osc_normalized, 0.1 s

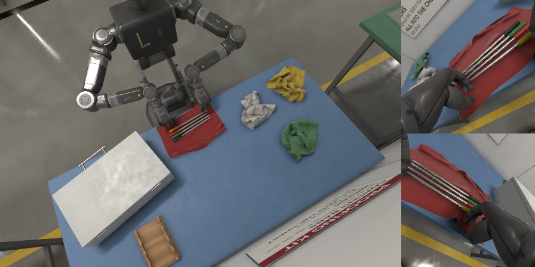R 451 -125 865, 1 0 -100, 100 0 1, 15, tips 15 33 124, 24 64 126, 7 61 125, -10 40 66, -21 39 59. L 453 85 865, 0 1 -100, -100 -1 0, 14, tips 15 -32 124, 24 -61 126, 6 -61 126, -10 -40 66, -22 -39 60. Base. Camera 1054 -152 2019, -36 12 -92, 46 88 -6

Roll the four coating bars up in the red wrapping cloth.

[-0.013, -0.003, 0.000, 0.000, 0.000, 0.000, 0.66, 0.000, 0.000, 0.000, 0.000, 0.000, 0.000, 0.000, 0.000, 0.000, 0.000, 0.000, 0.000, 0.000, 0.000, 0.000, -0.004, 0.000, 0.000, 0.000, 0.000, 0.000, 0.72, 0.000, 0.000, 0.000, 0.000, 0.000, 0.000, 0.000, 0.000, 0.000, 0.000, 0.000, 0.000, 0.000, 0.000, 0.000, 0.000, 0.000, 0.000]
